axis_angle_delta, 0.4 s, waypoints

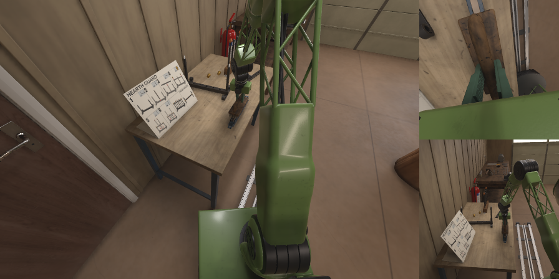R 810 -46 856, 8 -12 -99, -51 -86 7, 21. Base. Camera 15 190 1488, 62 -4 -78, -6 -100 0

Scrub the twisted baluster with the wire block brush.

position: 3.1 -1.9 -0.5; rotation: 0.00 0.68 -0.73 0.5; gripper: 0.0
base: 0.0 0.0 0.0
